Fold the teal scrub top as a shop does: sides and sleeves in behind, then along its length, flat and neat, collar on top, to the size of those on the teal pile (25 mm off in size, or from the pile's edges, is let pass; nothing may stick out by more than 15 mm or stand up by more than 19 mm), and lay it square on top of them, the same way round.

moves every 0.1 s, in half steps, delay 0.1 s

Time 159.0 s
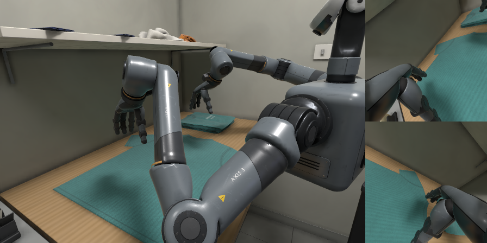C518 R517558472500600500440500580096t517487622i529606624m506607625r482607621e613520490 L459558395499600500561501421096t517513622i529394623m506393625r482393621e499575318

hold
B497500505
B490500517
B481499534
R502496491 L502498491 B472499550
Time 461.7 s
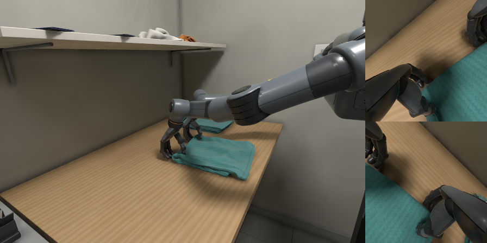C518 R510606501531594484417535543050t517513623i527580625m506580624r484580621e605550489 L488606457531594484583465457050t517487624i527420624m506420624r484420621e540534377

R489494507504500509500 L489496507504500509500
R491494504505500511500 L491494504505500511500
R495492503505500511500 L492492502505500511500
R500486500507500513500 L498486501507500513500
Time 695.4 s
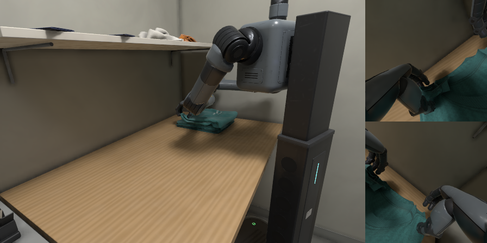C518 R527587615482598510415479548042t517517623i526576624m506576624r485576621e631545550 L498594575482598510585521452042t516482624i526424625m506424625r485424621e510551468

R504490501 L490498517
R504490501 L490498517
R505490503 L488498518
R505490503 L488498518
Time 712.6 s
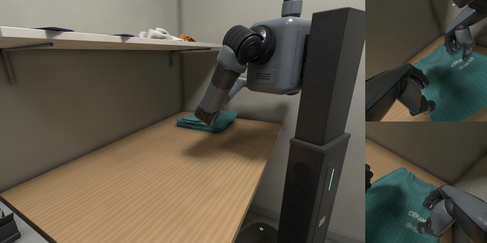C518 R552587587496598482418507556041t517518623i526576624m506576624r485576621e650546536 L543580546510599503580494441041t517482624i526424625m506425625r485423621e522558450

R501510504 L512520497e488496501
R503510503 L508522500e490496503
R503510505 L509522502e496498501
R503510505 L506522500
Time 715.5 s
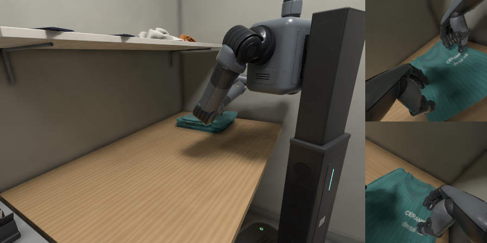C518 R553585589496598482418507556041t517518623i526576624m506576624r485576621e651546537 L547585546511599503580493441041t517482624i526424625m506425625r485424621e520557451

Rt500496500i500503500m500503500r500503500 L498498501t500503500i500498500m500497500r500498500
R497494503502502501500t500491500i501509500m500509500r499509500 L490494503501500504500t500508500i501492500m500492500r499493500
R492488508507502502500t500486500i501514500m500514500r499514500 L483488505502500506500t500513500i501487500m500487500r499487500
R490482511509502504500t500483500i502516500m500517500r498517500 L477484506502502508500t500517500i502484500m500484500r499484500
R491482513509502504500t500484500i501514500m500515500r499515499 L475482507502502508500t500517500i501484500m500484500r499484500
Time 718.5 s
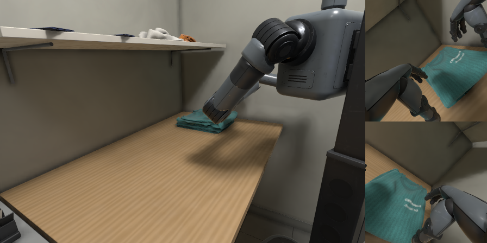C518 R575570576489599510426486566088t517494623i528599625m506599624r483599621e672545508 L553570528490599510572514432088t517506624i528401625m506401625r483401621e529551432

B500500500
B494500499
B482500496
B468500492
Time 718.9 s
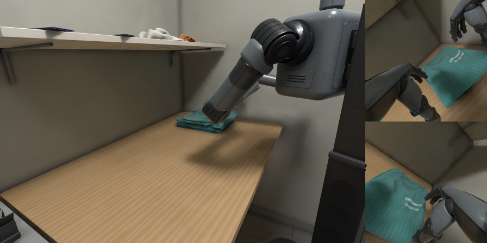C518 R575572576490599509426487566088t517494623i528599625m506599624r483599621e672545507 L552571529490599509572513432088t517506624i528401625m506401625r483401621e529551431

B455501488
B448501486
B448501487
B455501490
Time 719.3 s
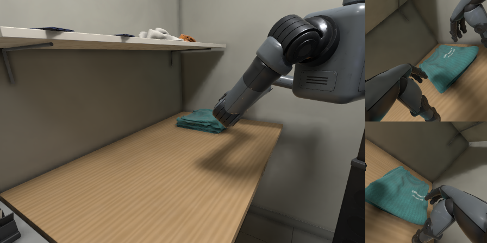C518 R589571561490599509428486568088t517494623i528599625m506599624r483599621e684545490 L565571515490599510570514430088t517506624i528401625m506401625r483401621e539551419

B467500492
B483500497
hold
hold
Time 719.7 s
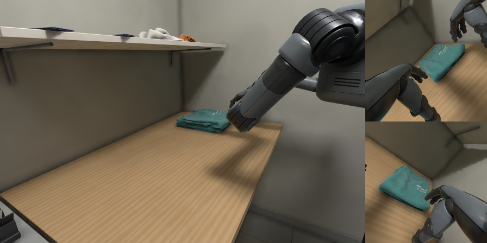C518 R600570548490599510430486570088t517494623i528599625m506599624r483599621e693545476 L575570502490599511568515428088t517506624i528401625m506401625r483401621e546551408

hold
hold
hold
hold
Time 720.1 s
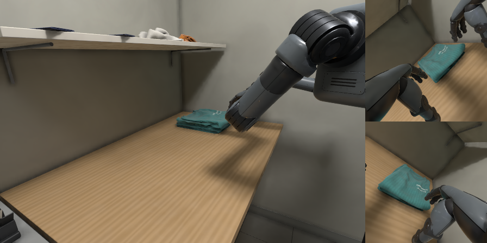C518 R599571550490599509429486570088t517494623i528599625m506599624r483599621e693545476 L574571504490599510568514428088t517506624i528401625m506401625r483401621e546551408

hold
hold
hold
hold
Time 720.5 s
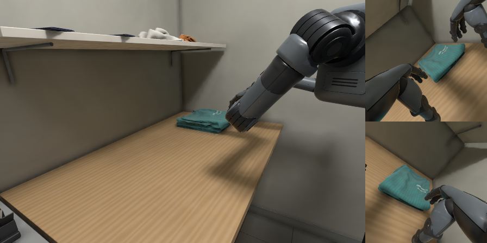C518 R599571550490599510429486570088t517494623i528599625m506599624r483599621e693545476 L574571504490599510568514428088t517506624i528401625m506401625r483401621e546551408

B506500501
B518500504
B533500508
B545501511
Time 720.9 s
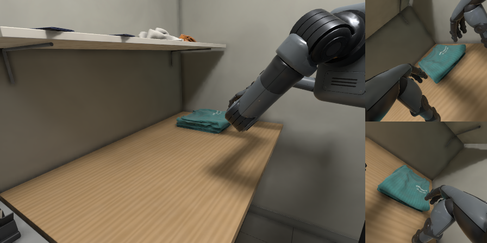C518 R598570551490599510429486569088t517494623i528599625m506599624r483599621e691545479 L573570505490599511568515429088t517506624i528401625m506401625r483401621e544551411

B551501513
B551501512
B544500509
B532500507
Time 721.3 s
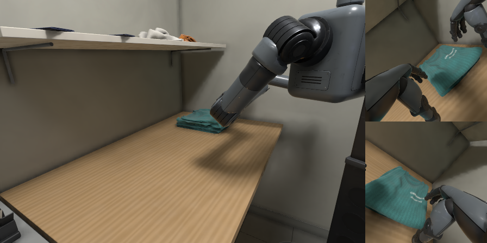C518 R581572570490599509427487567088t517494623i528599625m506599624r483599621e678545499 L558571523490599509571514431088t517506624i528401625m506401625r483401621e534551426

B516500504
hold
hold
hold
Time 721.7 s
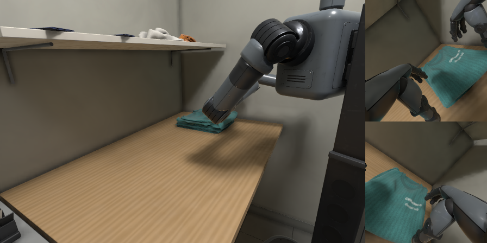C518 R575572577490599509426487566088t517494623i528599625m506599624r483599621e672545508 L552571529490599509572513432088t517506624i528401625m506401625r483401621e529551432

hold
hold
hold
hold
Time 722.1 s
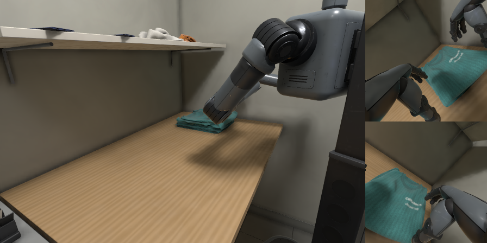C518 R575571576490599509426486566088t517494623i528599625m506599624r483599621e672545507 L553571529490599510572514432088t517506624i528401625m506401625r483401621e529551432

hold
hold
R493504506495498497500 L501502502
R488508509491494496500 L501504504499498498500
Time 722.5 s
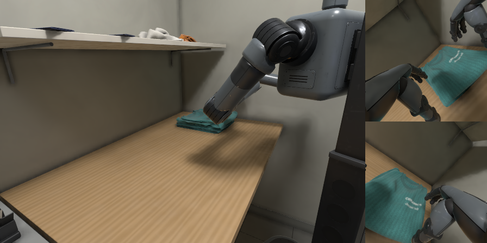C518 R575571576490599509426486566088t517494623i528599625m506599624r483599621e672545507 L553571528490599510572514432088t517506624i528401625m506401625r483401621e529551432

R482508511488492495500 L503504505499498496500
R482510511486492493500 L505504505
R480510511486492493500 L505504505499498496500
R481514513486492493500 L506506507
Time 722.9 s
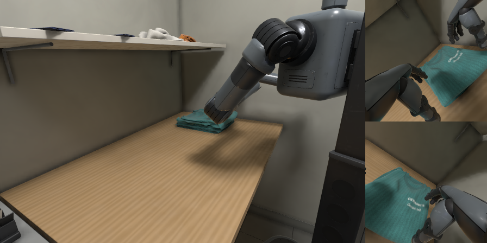C518 R572573578493600500422495563088t517494623i528599625m506599624r483599621e667541512 L554572530492599509573512432088t517506624i528401625m506401625r483401621e530551433

R479516514486492493500 L506506507499498496500
R480520511486492493500 L506506507501498496500
R484522508488492495500 L506508507501498496500
R487522507491494496500 L506508507498496494500
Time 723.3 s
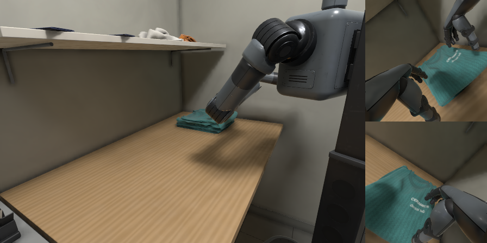C518 R568577580499599489419506558088t517494623i528599625m506599624r483599621e658537516 L555573531494599508574510434088t517506624i528401625m506401625r483401621e532551434

R493524506495496497500 L508506508498496494500
R496526501 L508506508501498496500
R500528500499500498500 L508508508499498496500
R500530500 L508508506498498494500
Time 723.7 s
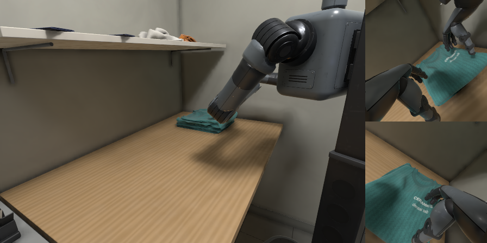C518 R566582581502599484417510554088t517494623i528599625m506599624r483599621e653535517 L557575533498600508576507435088t517506624i528401625m506401625r483401621e534551435

R500530500 L506506509500498494500
R500528500 L506508507501498496500
R500524500 L506508507499496496500
R502524499 L506506507
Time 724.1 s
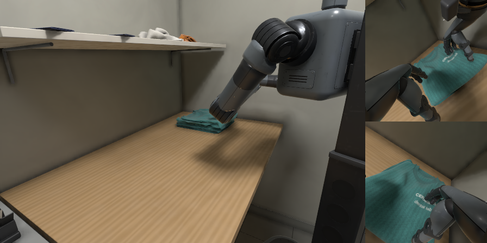C518 R566588581502599484417511555088t517494623i528599625m506599624r483599621e651536516 L558576534502600507577503436088t517506624i528401625m506401625r483401621e536552436

R499522498 L505504505499498496500
R499518498 L505504503
R500514500 L503504503501498498500
R500512500 L503504503501498498500
